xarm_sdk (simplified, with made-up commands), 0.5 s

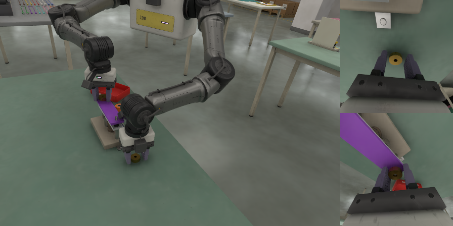R 536 73 115, 0 0 -100, 51 -86 0, 33. L 633 291 21, -1 -2 -100, -79 62 -1, 43. Base. Camera 1062 594 539, -75 -36 -55, -48 87 9
right.set_servo_cartesian([535.6, 73.3, 114.6, 180.0, -0.2, 30.7])
right.set_gripper_position(299)
left.set_servo_cartesian([632.7, 290.9, 21.0, -179.6, -1.5, -128.2])
left.set_gripper_position(389)
base.move(0.0, 0.0, 0.0)

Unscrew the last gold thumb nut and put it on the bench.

right.set_servo_cartesian([532.0, 80.7, 115.3, 179.7, -0.1, 30.5])
right.set_gripper_position(293)
left.set_servo_cartesian([632.8, 291.4, 49.2, -180.0, -0.3, -138.5])
base.move(0.1, 0.0, -0.1)
